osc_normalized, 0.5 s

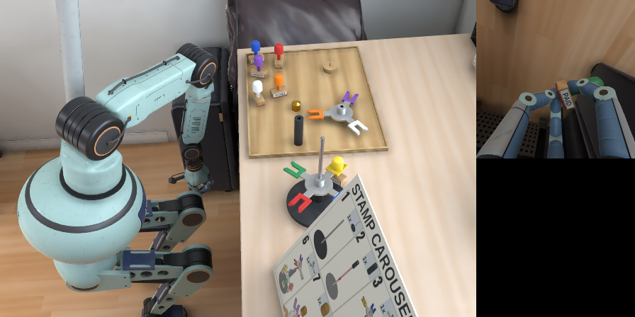R 197 277 202, 0 0 -100, 30 96 0, 11, tips 0 0 145, 24 14 146, -10 6 141. Base. Camera 252 -887 1644, 6 67 -74, 98 -17 -7

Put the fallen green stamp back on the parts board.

[-0.010, -0.007, 0.762, 0.000, 0.000, 0.000, 1.00, 0.000, 0.000, 0.000, 0.000, 0.000, 0.000, 0.000, 0.000, 0.000, 0.000, 0.000, 0.000]
